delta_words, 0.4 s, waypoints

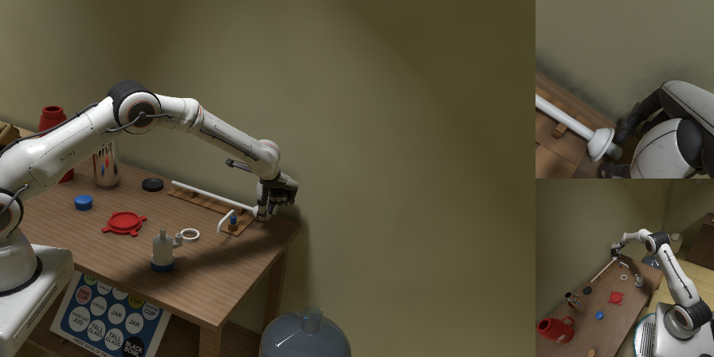R 90 836 1367, 1 100 0, 44 0 90, 16, tips 30 38 177, 30 93 178, 8 57 91, -14 54 84, -30 54 77. Base. Camera 877, 5 46 89, 99 -10 0

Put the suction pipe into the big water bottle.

R right 0 ccw 1 close 15t500513500i501487497m500500500r500500499l501500500 B500500500
